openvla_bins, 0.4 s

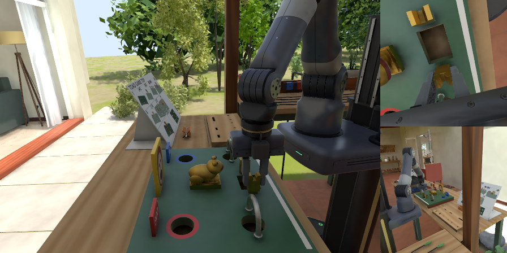R 153 127 536, 5 94 34, 100 -4 -3, 28. Base. Camera 393, -5 -94 -34

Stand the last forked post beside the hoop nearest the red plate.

129 135 131 128 128 128 0 128 128 128
